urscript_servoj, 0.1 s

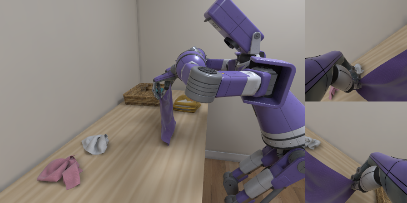R joints 112 46 -66 133 52 -100 76, 485 -114 1059, 18 0 -98, 98 -1 18, 0, tips 14 43 125, 27 48 125, 5 52 126, -12 47 122. L joints 127 53 -82 133 57 -89 79, 486 131 1059, 17 0 -98, -98 1 -17, 0, tips 14 -42 125, 25 -47 125, 4 -48 126, -13 -47 122. Torso joints 395. Base. Camera 264 1041 1333, 26 -92 -30, -96 -27 -3
servoj([1.9578, 0.8054, -1.1449, 2.3246, 0.9050, -1.7517, 1.3272]) # right
rq_move(255) # right
set_thumb([0.014, 0.043, 0.125]) # right
set_index([0.027, 0.048, 0.125]) # right
set_middle([0.005, 0.052, 0.126]) # right
set_ring([-0.012, 0.047, 0.122]) # right
servoj([2.2227, 0.9241, -1.4374, 2.3299, 0.9981, -1.5449, 1.3748]) # left
rq_move(255) # left
set_thumb([0.014, -0.042, 0.125]) # left
set_index([0.025, -0.047, 0.125]) # left
set_middle([0.004, -0.048, 0.126]) # left
set_ring([-0.013, -0.047, 0.122]) # left
set_torso([0.395])
set_base([0.000, 0.000, 0.0000])

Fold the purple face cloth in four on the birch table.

servoj([1.9028, 0.8079, -1.1845, 2.2691, 0.8174, -1.6752, 1.2951]) # right
set_thumb([0.017, 0.066, 0.115]) # right
set_index([0.020, 0.036, 0.120]) # right
set_middle([0.005, 0.043, 0.122]) # right
servoj([2.1714, 0.9095, -1.4880, 2.2739, 0.9022, -1.4791, 1.3658]) # left
set_thumb([0.017, -0.064, 0.115]) # left
set_index([0.020, -0.036, 0.120]) # left
set_middle([0.005, -0.042, 0.122]) # left
set_torso([0.396])
